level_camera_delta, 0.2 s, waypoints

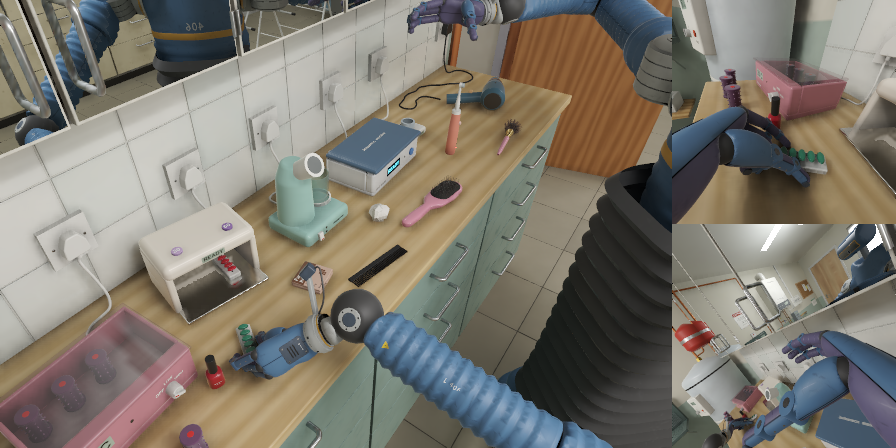R 231 344 1074, -43 15 -89, -90 -14 41, 116, tips 15 -27 139, 23 111 142, 6 111 142, -11 111 137. L -166 735 528, -57 66 49, 65 0 76, 27, tips 16 -11 144, 15 -72 142, 6 -35 79, -9 -32 70. Camera 1608, -1 64 77, 100 1 0

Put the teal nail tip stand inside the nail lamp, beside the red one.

R500500500500500500500 L500499500500500500493t499495500i500505500m500500501r500500500
